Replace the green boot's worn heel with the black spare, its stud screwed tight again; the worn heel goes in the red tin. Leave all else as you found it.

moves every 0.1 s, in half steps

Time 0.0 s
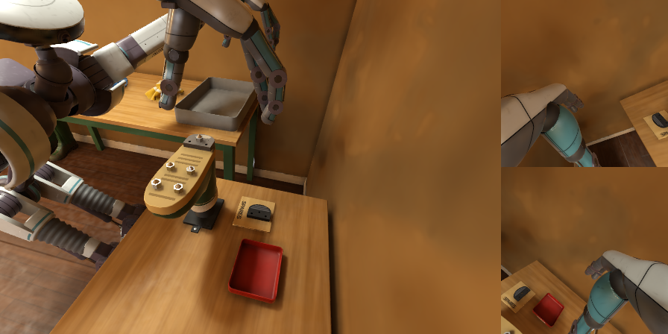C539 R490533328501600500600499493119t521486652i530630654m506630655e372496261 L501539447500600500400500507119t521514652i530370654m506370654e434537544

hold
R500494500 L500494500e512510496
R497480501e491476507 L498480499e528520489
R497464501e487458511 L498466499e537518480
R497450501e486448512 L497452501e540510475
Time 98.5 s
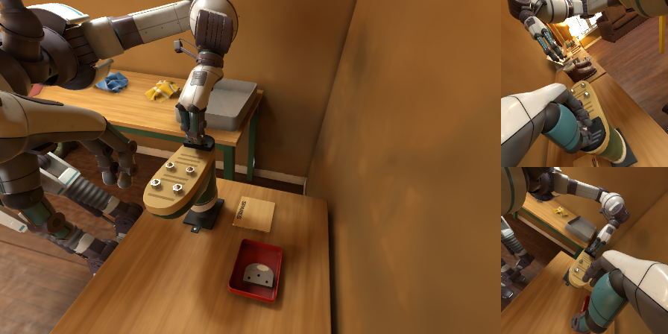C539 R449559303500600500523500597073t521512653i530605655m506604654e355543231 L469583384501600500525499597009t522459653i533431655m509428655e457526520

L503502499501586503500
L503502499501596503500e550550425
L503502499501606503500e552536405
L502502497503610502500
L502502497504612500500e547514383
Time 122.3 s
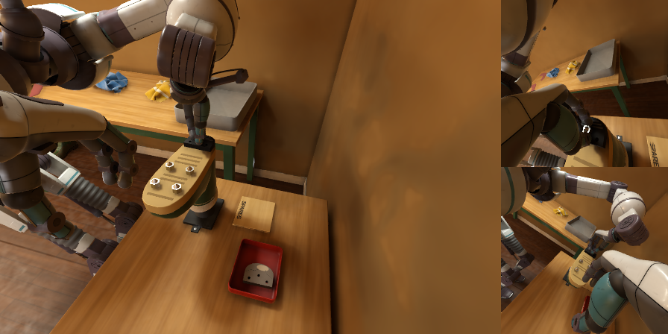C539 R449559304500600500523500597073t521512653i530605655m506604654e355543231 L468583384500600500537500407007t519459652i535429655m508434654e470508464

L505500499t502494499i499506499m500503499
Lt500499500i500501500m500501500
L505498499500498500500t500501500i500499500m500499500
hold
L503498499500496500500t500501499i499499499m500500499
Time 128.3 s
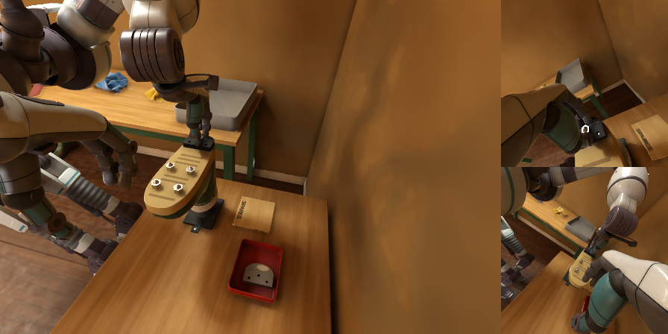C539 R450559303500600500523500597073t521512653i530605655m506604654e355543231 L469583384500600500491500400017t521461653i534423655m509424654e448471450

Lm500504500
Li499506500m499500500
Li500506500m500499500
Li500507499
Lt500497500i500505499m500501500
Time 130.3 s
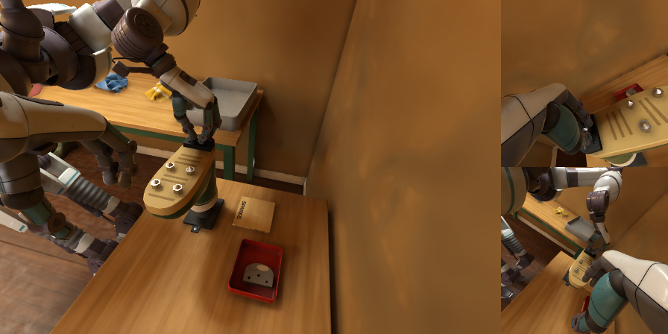C539 R449559304500600500523500597073t521512653i530605655m506604654e355543231 L469583384500600501402499518006t520458652i534432655m508430653e454491497

L500504500497598501500e479560613
L502504501497588501500
L503504499497578501500
L502504501497570501500e488542551
L503504499499568502500
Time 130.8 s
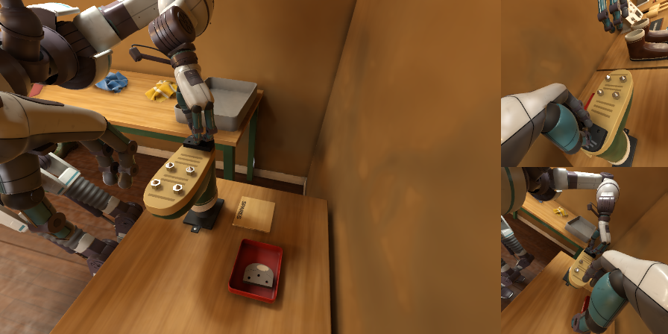C539 R450559304500600500523500597073t521512653i530605655m506604654e355543231 L469583384500600500441500581006t520457652i534432655m508430653e450503518

L501504498499568502500e507554527
L503504499499566502500e521584524
L503506499499566502500
L503506499502570501500
L501506498502574501500
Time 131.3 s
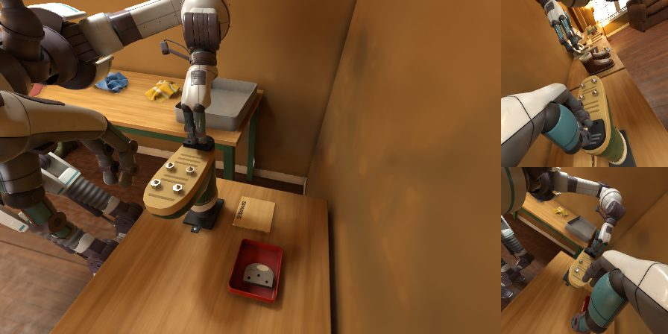C539 R450559304500600500523500597073t521512653i530605655m506604654e355543231 L469583384501600500498500600006t521457652i534432655m508430653e454520522

L501506498502574501500
L502506501501580503500e541562455
L501506498502592501500
L501506498502602501500e552548417
L501506498502610501500e553532396
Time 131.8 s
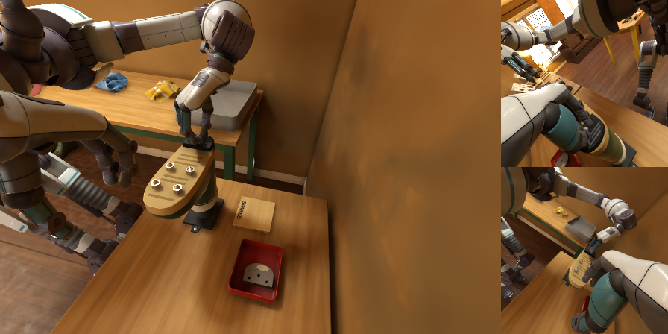C539 R450559304500600500523500597073t521512653i530605655m506604654e355543231 L469583384501600499561500579006t521458652i534432655m508430653e465536509

L501506498504612500500
L501506498504614500500e542500383
L501506498503614499500e534488385
L501504498504614498500e525480392
Re498500499 L501504498504614498500e512436402
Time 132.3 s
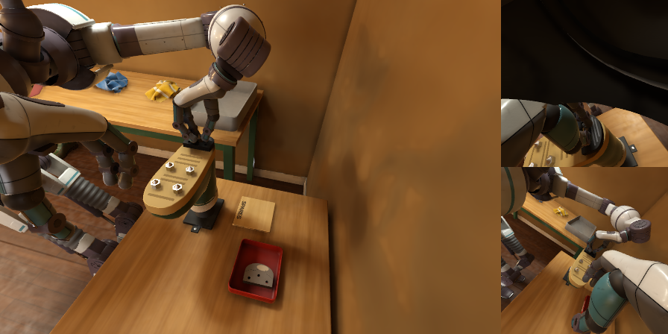C539 R450559303500600500523500597073t521512653i530605655m506604654e355543231 L469583384499600498598500480006t521458652i534431655m508431653e475536482

L499504497504614498500t503479493m500505498e493382414
L499504497504596498500e482376429
L500502500504554498500e485424459
hold
hold
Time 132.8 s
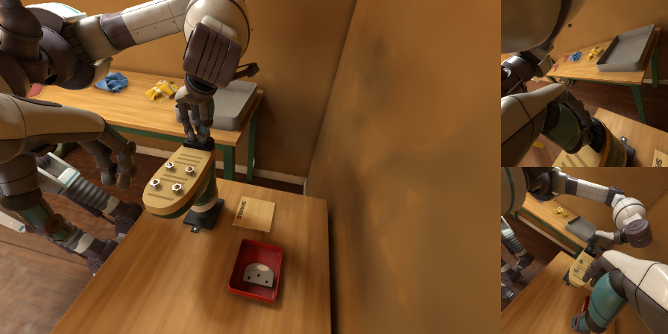C539 R449559303500600500523500597073t521512653i530605655m506604654e355543231 L469583383499600500567501425006t524457653i534430655m508432652e472516468

L502504501t499480493i496515494m500503499
hold
hold
Lt499489497i499508497m500501500
Lt501500500i501500500m501500500e496486500
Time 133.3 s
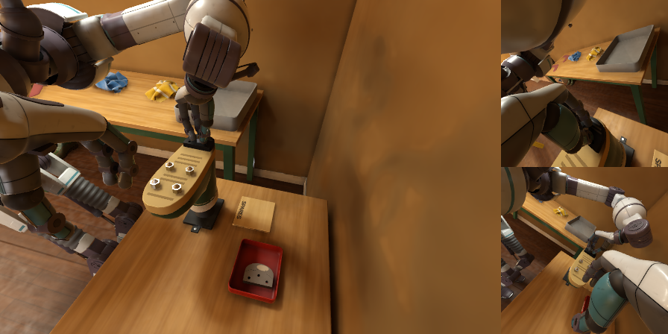C539 R450559303500600500523500597073t521512653i530605655m506604654e355543231 L469583383500600501566500425006t524458653i534430655m508432652e472515468

L500502500498502499500t500501500m500499500
L500502500i500499500
Lt499500500i499499500m500498500
Lt499500500i499498500
Lt499504500i499494500m500494501
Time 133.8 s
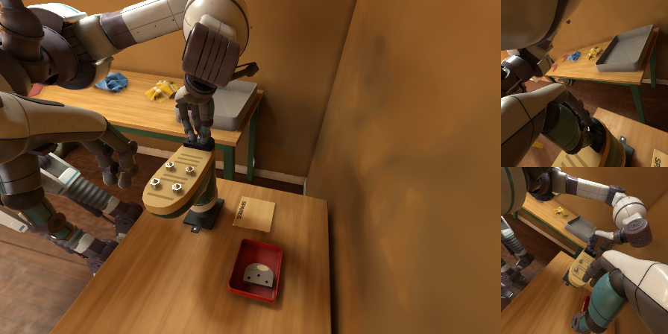C539 R450559303500600500523500597073t521512653i530605655m506604654e355543231 L469583383500600500566500425010t524460653i535429655m508431652e472513468

Lt498509499i499486499m500487501
Lt498513500i499481499m501480502
Lt498512500i499478498m501481501
Lt499511500i499478498m501487501
Lt499511500i499480498m500492500
